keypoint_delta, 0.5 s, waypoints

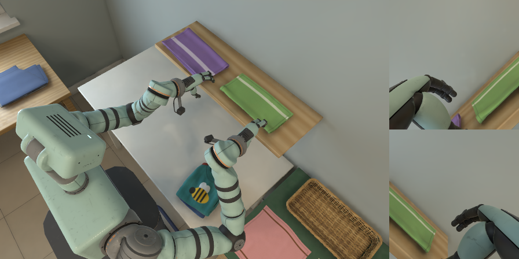R 198 771 451, 40 82 41, 64 -57 52, 62, tips 12 2 104, 18 77 105, 4 77 105. L 41 771 638, 48 82 30, -64 57 -52, 62, tips 13 -2 104, 17 -77 106, 3 -76 105. Base. Camera 1276, 0 86 51, 100 0 0

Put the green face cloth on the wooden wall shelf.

R499495498495503497501499502t500500500i500500500m500500500 L498495498497502498503498502t500500500i500500500m500500500 B500500500
